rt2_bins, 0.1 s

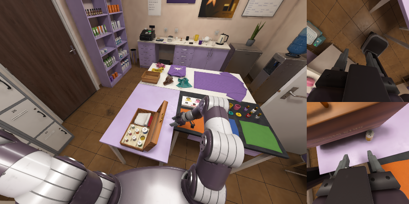R 491 -194 952, 27 56 -78, 90 -45 -1, 57. L 160 453 999, -1 0 -100, 31 -95 0, 56. Base. Camera 23 -5 1663, 70 -4 -71, -6 -100 0

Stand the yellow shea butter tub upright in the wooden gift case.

0 138 130 122 129 127 131 99 128 128 128 128 128 128 103 128 128 128
